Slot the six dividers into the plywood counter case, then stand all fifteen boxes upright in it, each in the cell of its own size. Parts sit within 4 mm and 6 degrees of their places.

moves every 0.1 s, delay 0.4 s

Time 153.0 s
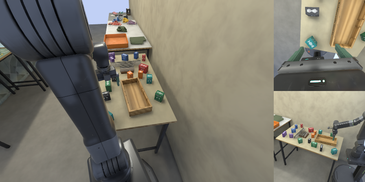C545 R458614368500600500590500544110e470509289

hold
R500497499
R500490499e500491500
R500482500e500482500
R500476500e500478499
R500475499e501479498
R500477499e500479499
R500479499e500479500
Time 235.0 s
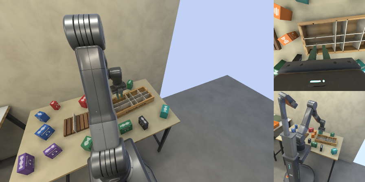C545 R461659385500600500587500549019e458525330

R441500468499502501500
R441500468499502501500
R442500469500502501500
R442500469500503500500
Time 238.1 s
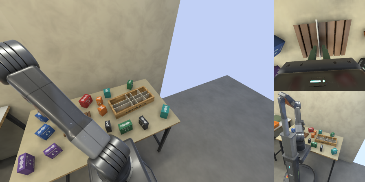C545 R387683346500600500591500541019e410540314

hold
R501499499500500500500
R501499500
hold
hold
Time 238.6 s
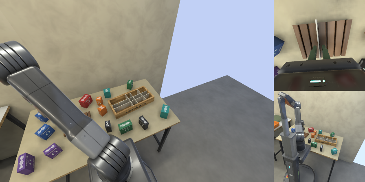C545 R387683346500600500591500541019e410540314

hold
hold
R501491500
R501482500
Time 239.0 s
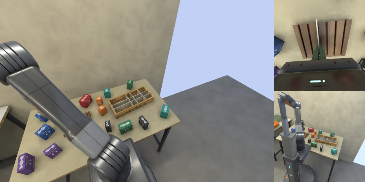C545 R387683346500600500591500541002e410540314

R502471499
R503462500
R509453503
R519450509500499500500
R537464517
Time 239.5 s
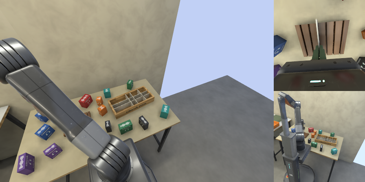C545 R387676346500600500591500541002e414535311

R552483525500498500500
R559495529500497500500
R560498530500497499500
R560500529500497499500
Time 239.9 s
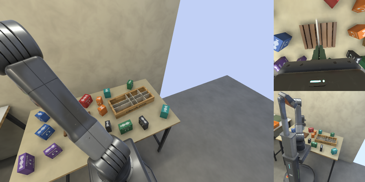C544 R395657351500600500591500542002e430524307

R559500529501497499500
R559500530501497499500
R560500530
R560501530501498499500
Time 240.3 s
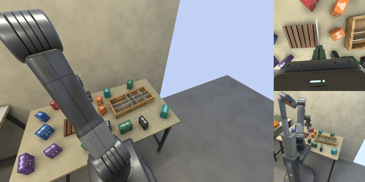C545 R420656363500600499589501546002e442521314

R559502529501497499500
R553511526500497500500
R545521522500498500500
R528526514
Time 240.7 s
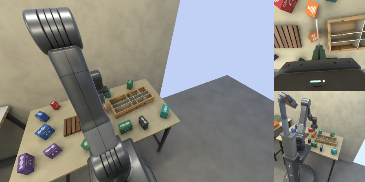C545 R446656376500600500587500549002e453522322

R512524506
R503515501
hold
hold
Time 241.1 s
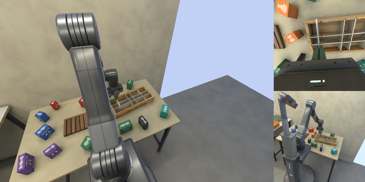C545 R464663385499600499586501551002e460527334

hold
hold
hold
R499499499
